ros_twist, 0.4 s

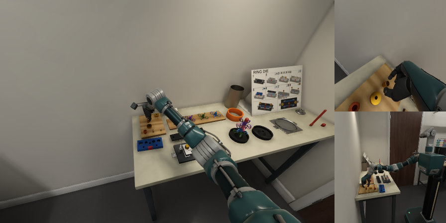R 726 -15 52, -1 0 -100, 95 31 -1, 13, tips 15 27 124, 16 67 125, 7 43 74, -10 40 66, -21 39 60. Base. Head -11 38. Camera 139 -19 552, 77 -15 -62, -19 -98 0

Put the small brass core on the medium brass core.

twist: {linear: {x: 0.001, y: 0.001, z: -0.018}, angular: {x: 0.00, y: 0.00, z: 0.00}}
gripper: {position: 0.003}
thumb: {thumb_x: 0.000, thumb_y: 0.012, thumb_z: 0.000}
index: {index_x: 0.000, index_y: -0.015, index_z: 0.000}
middle: {middle_x: 0.000, middle_y: 0.000, middle_z: 0.000}
ring: {ring_x: 0.000, ring_y: 0.000, ring_z: 0.000}
little: {little_x: 0.000, little_y: 0.000, little_z: 0.000}
cmd_vel: {linear: {x: 0.000, y: 0.000}, angular: {z: 0.000}}
head: {pan: 0.00, tilt: 0.00}
